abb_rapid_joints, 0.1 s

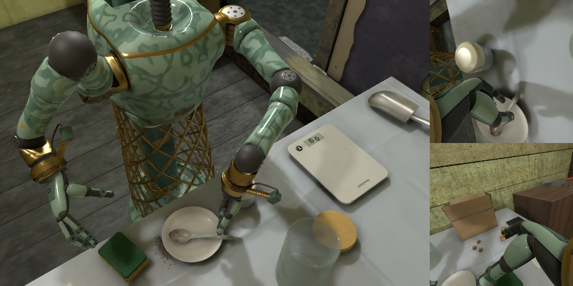R joints 145 8 -68 143 -74 83 96, 326 -309 858, 54 61 -58, 71 -70 -9, 81, tips 13 -10 103, 18 89 104, 3 90 105. L joints 84 0 88 67 97 72 15, 415 -93 722, 32 -67 -67, 58 -42 70, 13, tips 13 -22 105, 12 -58 105, 5 -36 60. Torso joints 516. Camera 739 -344 1505, -52 37 -77, 57 82 1
T_ROB_R: MoveAbsJ [144.8,7.7,-68.0,142.5,-73.7,82.5,96.4], vmax, fine, tool0;
T_ROB_R: g_MoveTo 80.6;
T_ROB_R: Set_thumb [12.6,-10.3,103.3];
T_ROB_R: Set_index [17.8,89.0,104.3];
T_ROB_R: Set_middle [3.4,89.6,105.3];
T_ROB_L: MoveAbsJ [84.4,0.2,87.8,67.1,97.3,72.4,15.2], vmax, fine, tool0;
T_ROB_L: g_MoveTo 12.8;
T_ROB_L: Set_thumb [13.0,-21.6,104.5];
T_ROB_L: Set_index [12.5,-57.6,105.0];
T_ROB_L: Set_middle [5.5,-36.4,60.1];
Set_torso [515.5];

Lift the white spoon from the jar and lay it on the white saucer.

T_ROB_L: MoveAbsJ [84.7,1.3,87.7,69.0,97.3,72.4,16.1], vmax, fine, tool0;
T_ROB_L: g_MoveTo 12.7;
T_ROB_L: Set_thumb [13.2,-21.8,104.6];
T_ROB_L: Set_index [12.2,-56.5,104.7];
T_ROB_L: Set_middle [5.5,-36.4,61.3];
